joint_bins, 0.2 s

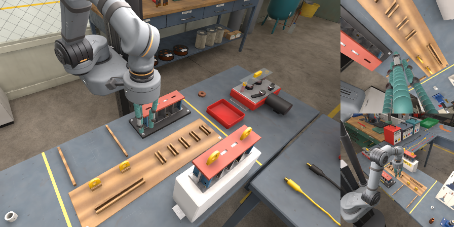R joints -49 -53 22 98 -19 71 -97, 86 467 102, 0 -1 -100, 0 100 -1, 30. Torso joints 720. Base. Camera 304 847 595, -46 -53 -71, -79 61 6

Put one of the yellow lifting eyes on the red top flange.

134 142 142 113 127 129 107 59 128 128 128 128
